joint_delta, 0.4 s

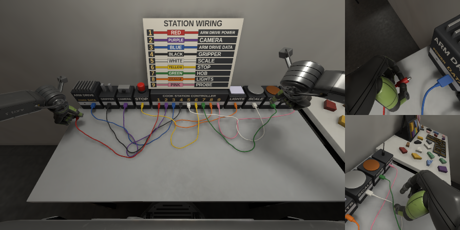R joints 112 69 -117 116 -126 93 -42, 476 -418 1026, 34 3 -94, 9 -100 0, 15, tips 15 25 124, 15 68 126, 6 43 74, -10 40 66, -21 39 60. L joints 97 65 -124 88 -111 60 -51, 509 464 874, 25 -31 -92, -3 -95 31, 0, tips 18 -35 106, 19 -57 108, 6 -45 62, -10 -43 56, -22 -42 51. Torso joints 451. Base. Head 0 51. Camera 98 1 1414, 62 0 -78, 0 -100 0

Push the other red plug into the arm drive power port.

R500501500501500501500501t500500500i500500500m500500500r500500499l501500500 L475482504438520460451501t502485491i503515490m500500500r500500500l501500500 B500500500
